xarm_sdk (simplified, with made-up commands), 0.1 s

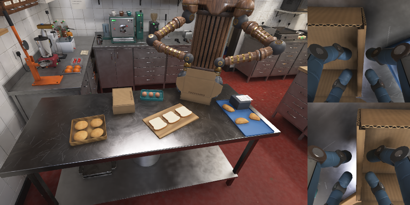R 612 -121 934, 22 0 -98, 67 72 15, 44, tips 0 -32 179, 32 0 179, 0 32 179, -32 0 179. L 609 128 938, 22 1 -97, -70 70 -16, 43, tips 0 31 179, 31 0 178, 0 -31 179, -32 0 179. Base. Camera 1923 11 1723, -77 -24 -59, -32 95 4
right.set_servo_cartesian([612.3, -121.3, 933.5, 171.4, 9.0, 135.7])
right.set_gripper_position(189)
right.move_thumb(0.0, -31.6, 178.8)
right.move_index(32.4, 0.4, 178.7)
right.move_middle(-0.2, 31.5, 178.5)
right.move_ring(-31.7, 0.0, 178.8)
left.set_servo_cartesian([609.2, 127.8, 937.6, -170.9, 9.2, -133.5])
left.set_gripper_position(187)
left.move_thumb(0.0, 31.3, 178.5)
left.move_index(31.0, 0.0, 178.3)
left.move_middle(0.2, -31.4, 178.9)
left.move_ring(-31.6, -0.3, 179.2)
base.move(0.0, 0.0, 0.0)

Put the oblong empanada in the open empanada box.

right.set_servo_cartesian([609.5, -120.8, 942.7, 171.3, 8.9, 135.5])
right.set_gripper_position(191)
right.move_index(32.5, 0.4, 178.9)
right.move_middle(-0.3, 31.4, 178.5)
right.move_ring(-31.5, -0.1, 178.8)
left.set_servo_cartesian([607.3, 128.2, 944.7, -171.4, 8.8, -133.6])
left.set_gripper_position(185)
left.move_thumb(0.0, 30.9, 178.2)
left.move_index(31.7, -0.3, 177.9)
left.move_middle(0.2, -31.2, 178.9)
left.move_ring(-31.4, -0.3, 179.2)
base.move(0.0, 0.1, 0.0)
